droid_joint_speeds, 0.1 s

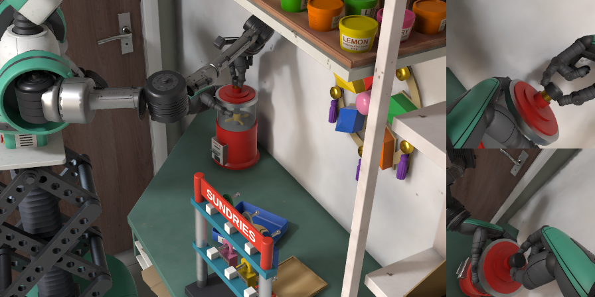R joints 95 24 -77 60 115 -81 -59, 572 -42 269, 1 0 -100, -9 100 0, 13, tips 15 27 124, 16 68 126, 7 44 73, -10 40 65, -21 39 59. L joints 31 11 -57 101 -48 -70 155, 566 -38 192, 84 -51 -16, -52 -85 0, 96, tips 14 14 122, 20 -111 120, 4 -110 125, -13 -109 121, -29 -104 103. Torso joints 280. Base. Camera 72 -1568 1147, 24 79 -57, 96 -29 0

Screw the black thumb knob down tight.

[0.37, 0.52, -0.60, 1.11, -0.82, 1.07, 2.49, 1.00, 0.000, 0.016, -0.008, 0.003, -0.014, -0.007, 0.000, 0.001, -0.016, 0.000, 0.000, -0.014, 0.002, 0.000, -0.015, 0.00, 0.01, 0.01, 0.01, 0.01, 0.01, 0.00, 0.01, 0.000, 0.000, 0.000, 0.000, 0.000, 0.000, 0.000, 0.000, 0.000, 0.000, 0.000, 0.000, 0.000, 0.000, 0.000, -0.002, 0.000, 0.000, 0.00]
